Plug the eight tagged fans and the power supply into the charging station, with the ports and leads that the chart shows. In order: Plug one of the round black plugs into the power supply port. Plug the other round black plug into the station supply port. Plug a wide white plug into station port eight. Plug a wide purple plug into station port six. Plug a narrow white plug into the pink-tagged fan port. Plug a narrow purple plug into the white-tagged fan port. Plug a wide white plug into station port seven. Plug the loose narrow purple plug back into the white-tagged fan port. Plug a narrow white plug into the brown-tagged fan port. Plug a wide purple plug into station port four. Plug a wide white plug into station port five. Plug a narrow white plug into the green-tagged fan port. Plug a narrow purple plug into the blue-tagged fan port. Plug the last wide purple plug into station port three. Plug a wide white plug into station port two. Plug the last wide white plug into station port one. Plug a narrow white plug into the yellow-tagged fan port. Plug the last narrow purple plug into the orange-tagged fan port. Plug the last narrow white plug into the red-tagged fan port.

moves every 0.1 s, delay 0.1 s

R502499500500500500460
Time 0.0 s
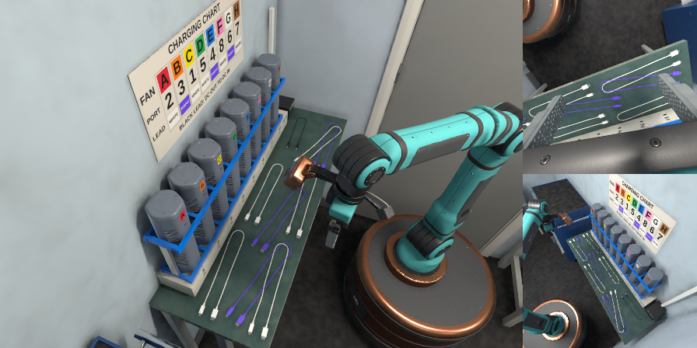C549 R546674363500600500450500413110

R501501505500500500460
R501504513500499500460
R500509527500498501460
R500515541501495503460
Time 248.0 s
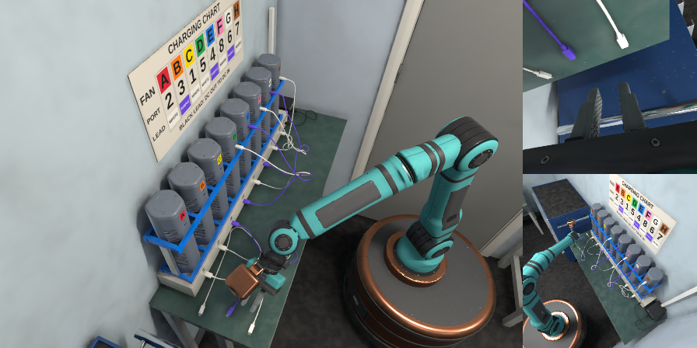C549 R489742336459569440583501444022

R508526491496488501500
R504520494
R502510497
hold
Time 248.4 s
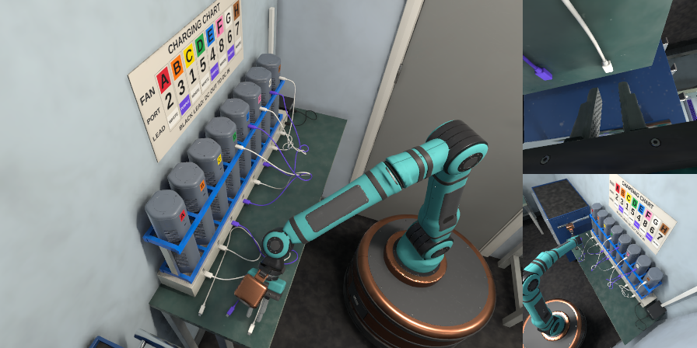C549 R492752332469565430592500460022

R501499500
hold
hold
R499505497500499501500
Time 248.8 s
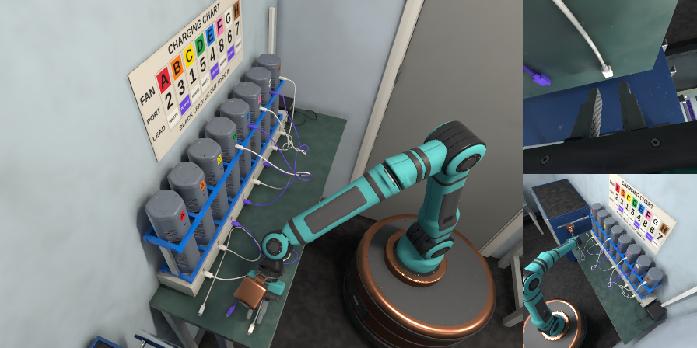C549 R492753332470565430592500460022

R497511493
R496515490499499501500
R497514491
R498510494
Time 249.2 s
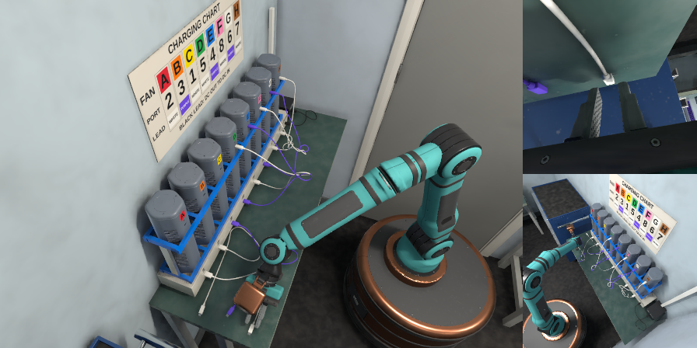C549 R491757329470564430592500461022

R499506496500500500500
R500503498
hold
R501499500
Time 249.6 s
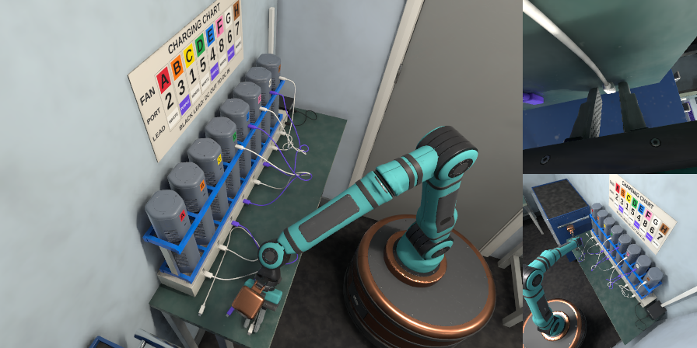C549 R490760328470564429592500461022

R501499500500500500496
hold
R501499500500500500479
hold
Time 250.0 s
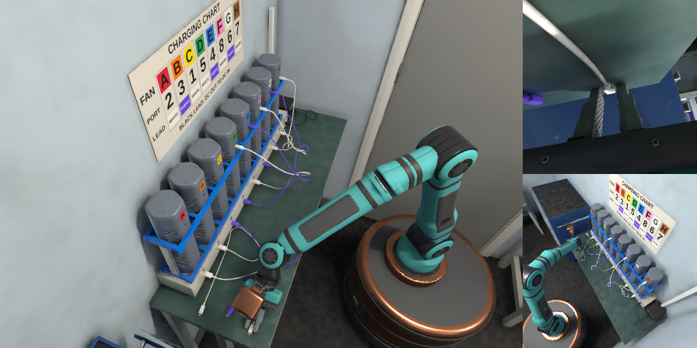C549 R490760328470564429592500461011

hold
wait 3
R500491501
R500481504500502500500
R498466512500507500500
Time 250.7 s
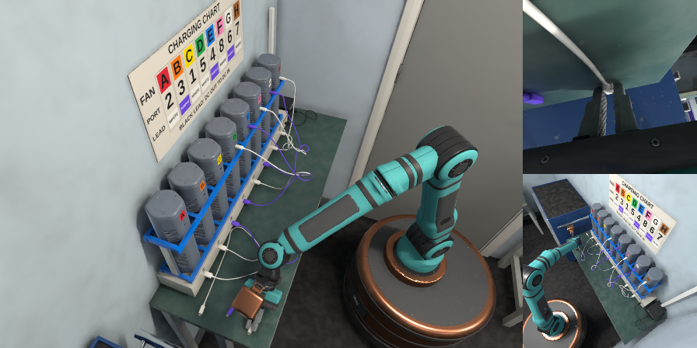C549 R490759328470564429592500461011

R497456521501513500500
R494448535501521500500
R492445546502526500500
R491444554501530500500
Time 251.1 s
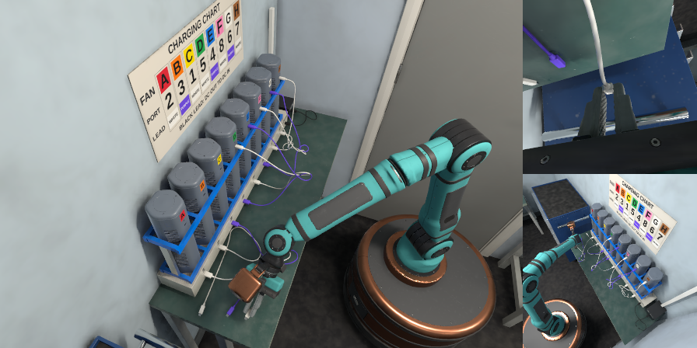C549 R487742339456565438581500442011

R491446557501531500500
R492447559501532500500
R492448561502532500500
R493447562501532500500
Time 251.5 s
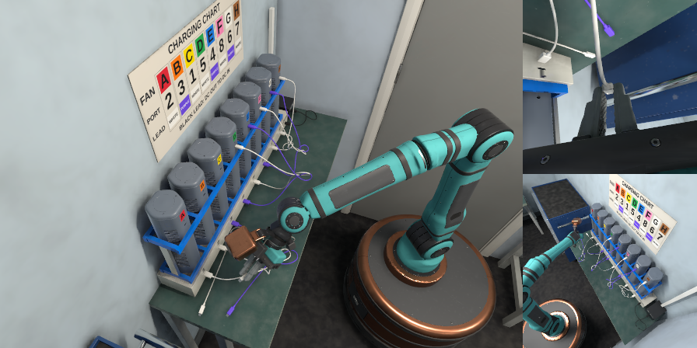C549 R485725357439566456558499419011

R495448563501532500500
R496448564501532501500
R497448564501532501500
R497449564501532501500
